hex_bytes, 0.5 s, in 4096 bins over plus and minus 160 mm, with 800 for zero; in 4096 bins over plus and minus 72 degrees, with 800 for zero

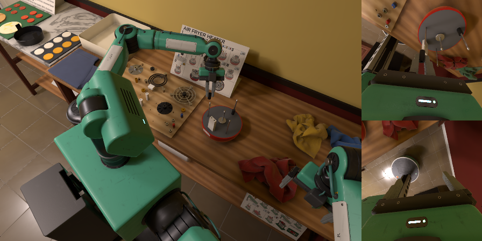R 326 601 178, 0 100 0, 67 0 -74, 110. L 144 798 725, 0 91 -42, 100 0 -1, 15. Base. Camera 1887, 1 81 58, 100 -1 0

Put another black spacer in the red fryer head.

7FC7F87FD80080080000083483F8B67F37F77F1FFF800800800
